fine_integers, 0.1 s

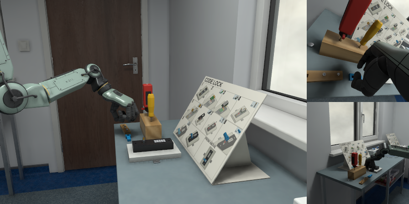R 562 110 67, 8 -1 -100, 74 -67 7, 4, tips 22 40 129, 24 73 131, 8 52 90, -13 48 80. Base. Camera 193 -800 398, 47 85 -24, 87 -49 -1
56184,11050,6695,28299,12678,1134,368,2235,3971,12859,2388,7266,13068,775,5231,8975,-1346,4848,7969,0,0,0

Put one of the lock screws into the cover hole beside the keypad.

56146,12607,5836,28967,11454,331,404,2241,4021,12798,2362,7291,13077,779,5229,8993,-1344,4847,7931,3,0,2
